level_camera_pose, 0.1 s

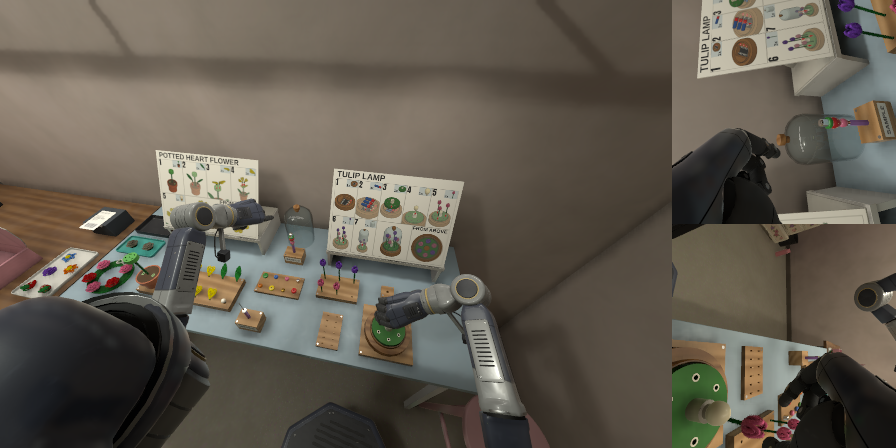R 138 624 276, -32 80 51, -85 0 -52, 20, tips 15 22 125, 15 71 126, 6 44 74, -10 41 66, -21 39 59. L -269 517 524, -27 77 58, -91 0 -43, 72, tips 15 12 123, 16 -105 124, 6 -44 75, -10 -40 66, -22 -39 60. Base. Camera 1572, 0 71 71, 100 0 0
R534656319468580551415500448020t500500500i500500500m500500500r500500500l500500500 L433629381473577558409500457072t500500500i500500500m500500500r500500500l500500500 B500500500

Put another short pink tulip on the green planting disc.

R524655327473579554411500455020l501500499 L433629381473577558409500458072l501500500
